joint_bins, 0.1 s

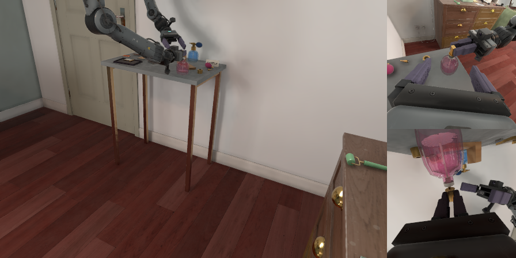R joints 7 4 -42 62 -21 23 -1, 440 143 923, 49 87 -4, -87 49 1, 15. L joints 50 64 -114 98 19 17 -129, 405 220 938, 45 -76 -47, -86 -51 0, 94. Torso joints 600. Base. Camera 397 -1390 1245, 8 88 -46, 100 -6 6

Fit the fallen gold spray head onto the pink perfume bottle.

129 127 128 125 128 130 128 25 128 128 128 128 128 128 128 255 128 128 128 128
